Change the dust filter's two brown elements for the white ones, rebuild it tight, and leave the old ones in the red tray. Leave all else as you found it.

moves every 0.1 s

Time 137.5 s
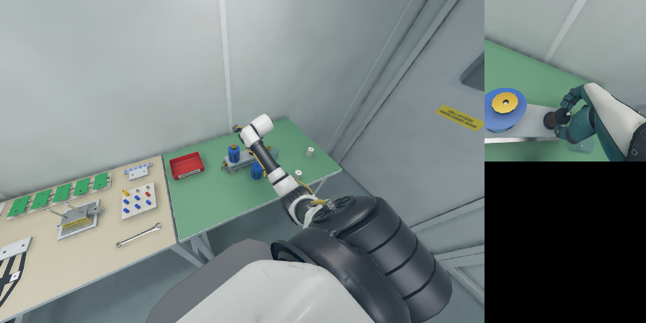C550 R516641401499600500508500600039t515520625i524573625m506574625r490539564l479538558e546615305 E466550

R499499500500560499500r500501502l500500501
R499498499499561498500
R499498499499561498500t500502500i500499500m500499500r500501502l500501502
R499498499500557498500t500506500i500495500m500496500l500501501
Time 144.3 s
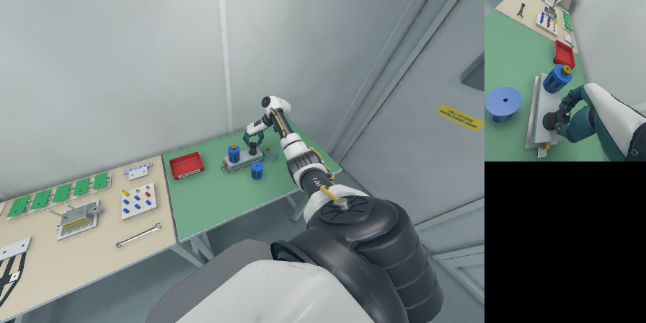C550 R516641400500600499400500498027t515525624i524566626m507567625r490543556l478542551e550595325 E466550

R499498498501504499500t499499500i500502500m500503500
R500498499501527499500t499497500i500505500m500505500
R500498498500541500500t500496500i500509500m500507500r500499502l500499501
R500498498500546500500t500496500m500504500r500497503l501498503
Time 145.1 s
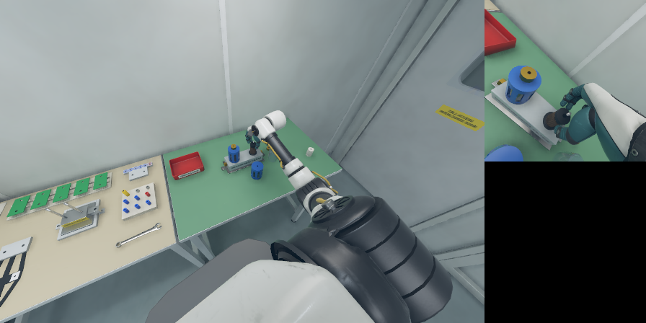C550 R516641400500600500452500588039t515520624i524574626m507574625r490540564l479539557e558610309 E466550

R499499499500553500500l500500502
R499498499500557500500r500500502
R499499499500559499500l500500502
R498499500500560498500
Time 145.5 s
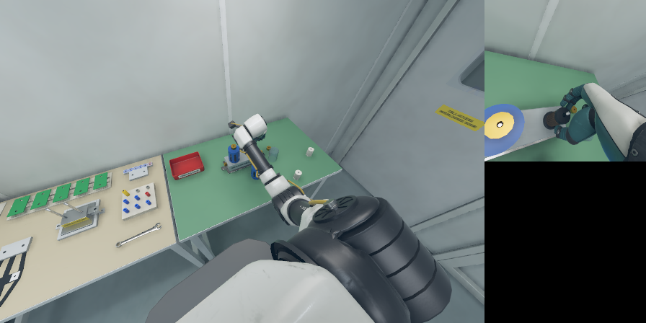C550 R516641401498600500531501595039t515520624i524574626m507574625r490540566l479539559e540616305 E466550

R498499500500560498500
R499498500499562499500t500503500i500496500m500497500
R500498499499558499500t500505500i500494500m500495500
R500497499499551498500t500505500i500493500m500495500
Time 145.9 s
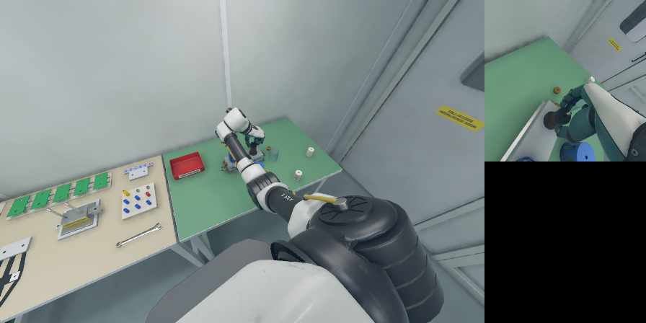C550 R516641401499600500591501541033t515523624i524570626m507571626r490540566l479539560e520608313 E466550

R500497498499543499500t500505500m500499500
R499497497500526499500t501505499i499496499m499497499
R499497497500504499500t503523493i498488496m499488496r500500498l500500498
R499498497499479500500t504536485i497481493m499481492r500500497l501500497
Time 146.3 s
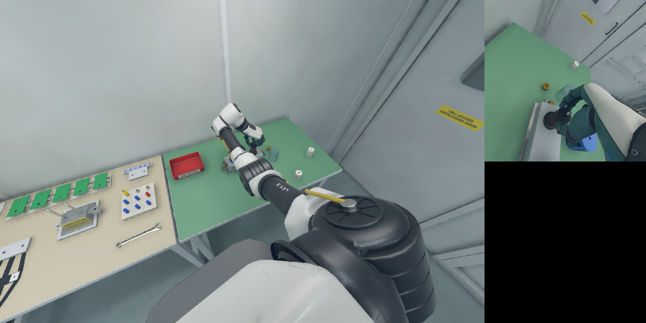C550 R516641401500600500599500516026t516528624i524567625m506569625r490540565l478539558e513598319 E466550

R500497497499462500500t504535485i497480493m499481492
R500497497500452500500i497479493m500481492r500500497l501501497
R500497497500444500500t502532487i497480494m500482493r500500497
R500497497500440500500t501528489i498483495m500484494l500500498
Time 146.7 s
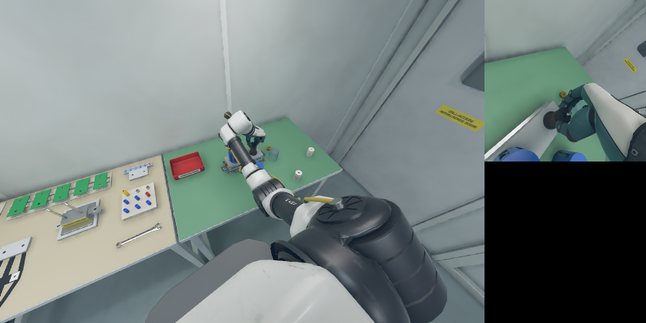C550 R516641401500600499564501577024t516528624i524567626m506568625r491540561l479540555e524612309 E466550

R500497498501438500500t500523492i498486496m499488496r500500497l500500498
R500497498501439500500t499516495i498490497m500491497l500500498
R500497498500441500500t500511497i499493498m500493498r500501497l500501498
R500498499500442500500t500506499i499495499m501495499l500501498
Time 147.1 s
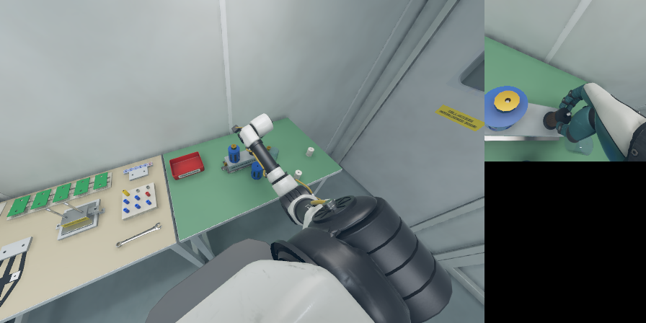C550 R516641401501600499484501599026t514527624i524566625m506569625r491541558l479540553e546615305 E466550

R500498499500445501500t500505499i499496499m500496499r499501498
R500497498500448501500t501510498i499495499m500495499r499501499l500501499
R500497498500449501500t502514496i499493498m500493497
R500497499500452501500t502517495i499492497m500492497r500502499
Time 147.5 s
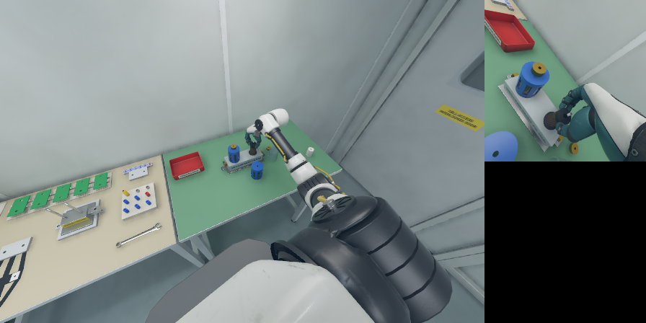C550 R515641400501600500422501562026t514526624i524566625m506568625r490542557l478542551e560607311 E466550

R500497500500452501500t502517495m500491497
R500497500500454501500t502521494i498490497m499490497
R500497500500455501500t503527491i498487496m499487495
R499496499500468501500t503528490
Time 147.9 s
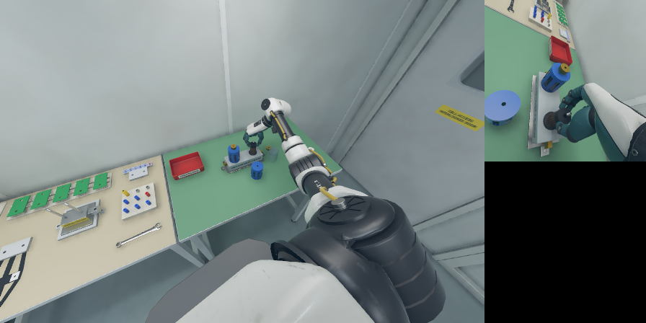C550 R516641400501600500400501503025t515527624i524565625m506568625r490543556l478542551e552597323 E466550

R499494499500484501500m500487495
R499494499t502526492m500488496
Rt502524492i498489497m500489496
Rt502521493i498490497m500490496
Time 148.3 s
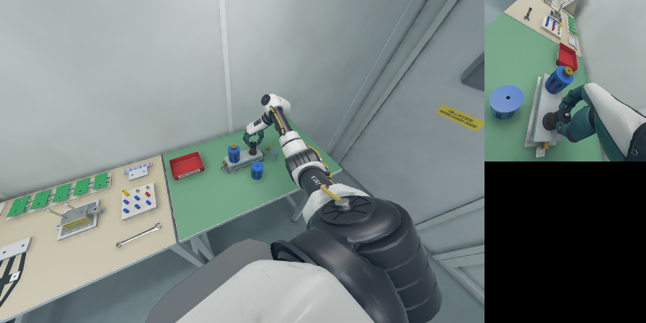C550 R516640400500600500400500496025t515527624i524565625m506568625r490543556l478542551e549594326 E466550

Rt501517495i498492498m500492497
Rt500509498i499496499m500495499l500500499
R499494499500501500500t500510498i499495499
R499482499501504500500t501512497
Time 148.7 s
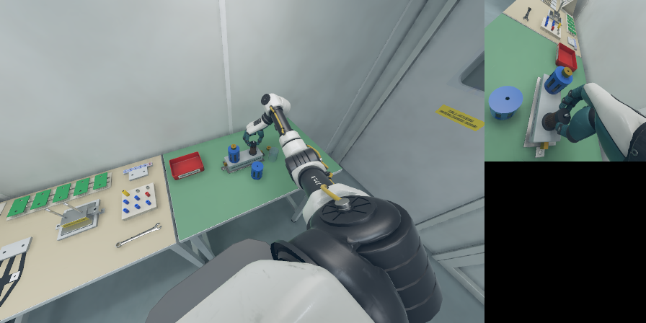C550 R516639400500600499400500497026t514525624i524565625m506568626r490543556l478542550e549594326 E466550

R500469499501508500500t501514497i499494499m500494498
R503462501500512500500
R508465506500516500500t500514496
R517480516500518500500t500510498i499496499m500495498
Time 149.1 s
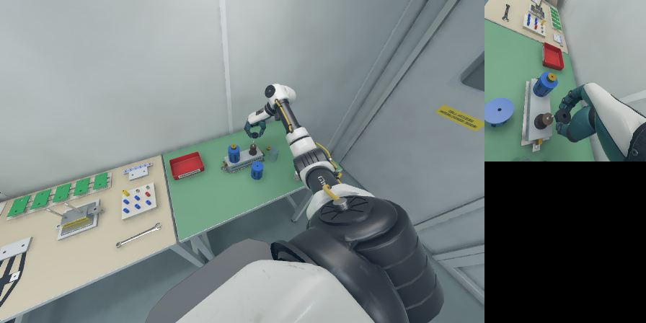C550 R518626403500600500401500516025t514526624i524565626m506568626r490543556l478542550e555593325 E466550

R527498524500519500500t500507498i499497499m500496498
R537517526500522500500l500500501
R543529522500525500500t501509498i499496499
R546538514500527500500t501514497i499494498m500494498
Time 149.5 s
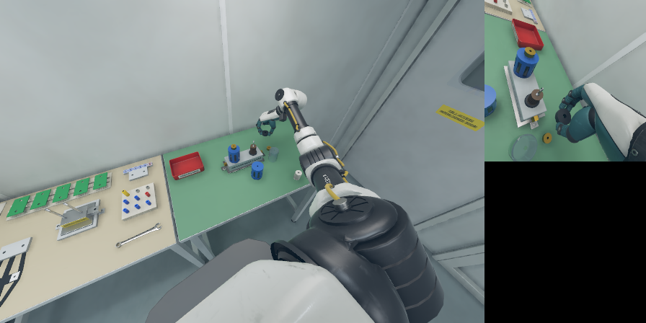C550 R534634413500600499412500547026t514526624i524565625m507568625r490543556l478542551e559591325 E466550

R546540507501527500500t502521494i498491497m500490497
R546543500501527499500t503524492i498489497m499488496l501500500
R544543494501527499500
R539541490501525499500t503523493
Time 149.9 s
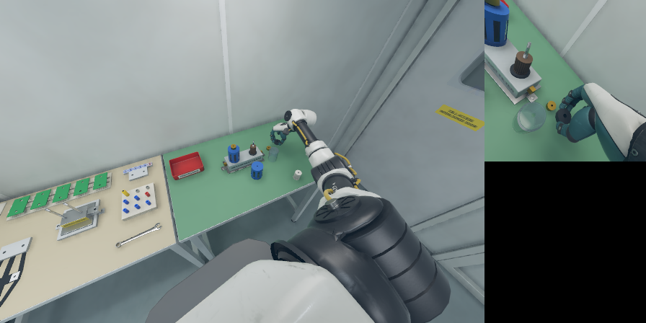C550 R552652414500600499436500577024t514527624i524565625m506568625r490543556l478542551e568595318 E466550

R532537488501521500500t502521494
R521530490501514500500t502519494i499490497m500489496
R510522493501507499500t502517495i499491497m500491497
R502517496500503499500t501510498i499495499m501495499
